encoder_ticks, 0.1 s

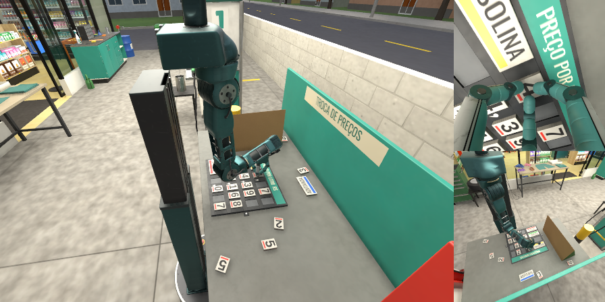R joints -25 -3 105 42 -107 90, 291 177 26, 0 1 -100, 59 -81 -1, 16, tips 0 -19 150, 13 8 150, -12 7 150. Torso joints 810. Base. Camera 21 -645 819, 10 79 -60, 99 -14 -2
1764,2014,3247,2521,834,3066,16,0,-19,150,13,8,150,-12,7,150,810,0,0,2048

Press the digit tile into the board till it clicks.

1768,2000,3315,2496,804,3007,76,0,-49,153,43,25,153,-43,25,153,811,0,0,2048
